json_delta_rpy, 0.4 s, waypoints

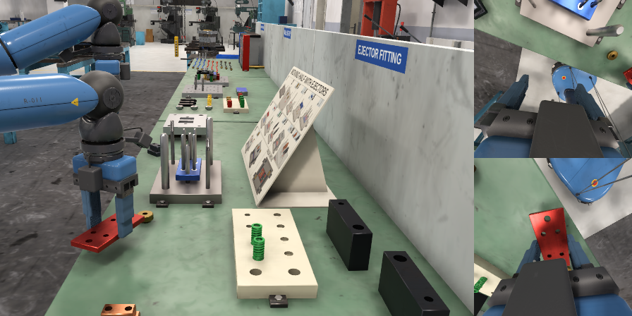R 418 17 55, 0 0 -100, -81 59 0, 55. L 418 336 182, 0 0 -100, 0 -100 0, 94. Base. Camera 471 -688 398, 22 93 -31, 97 -23 2

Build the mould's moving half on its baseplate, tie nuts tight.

{"right": {"position": {"x": 0.0, "y": 0.0, "z": 110.0}, "rotation": {"roll": 0.0, "pitch": 0.0, "yaw": 0.5}, "grip": 0.48}, "left": {"position": {"x": -0.5, "y": 0.1, "z": 0.1}}, "base": {"forward": -0.2, "left": -0.3, "turn_left": 0.0}}
